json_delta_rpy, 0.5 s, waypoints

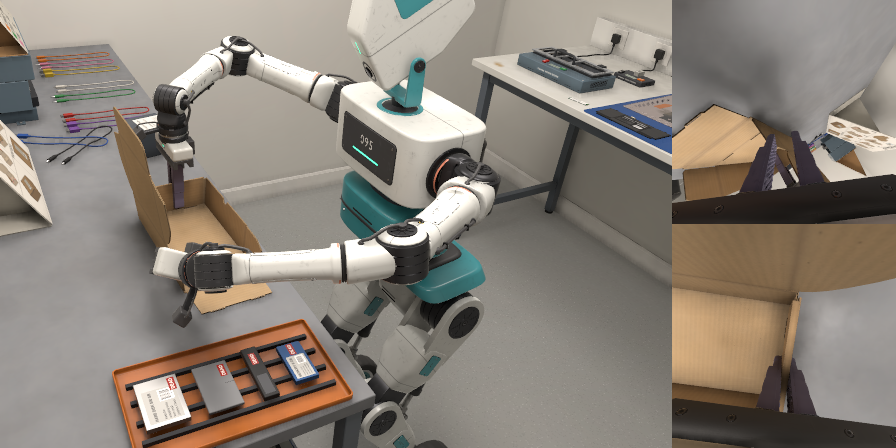R 488 -280 907, 0 0 -100, 0 -100 0, 9. L 611 38 958, 4 -84 -54, 88 -23 42, 26. Base. Camera 886 1015 1708, -47 -70 -54, -85 51 8

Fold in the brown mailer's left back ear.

{"right": {"position": {"x": -0.1, "y": 0.3, "z": -1.0}, "rotation": {"roll": 0.1, "pitch": 0.1, "yaw": -0.1}, "grip": 0.00}, "left": {"position": {"x": 12.3, "y": -11.7, "z": -28.0}, "rotation": {"roll": 5.1, "pitch": -16.6, "yaw": -8.1}, "grip": 0.00}}
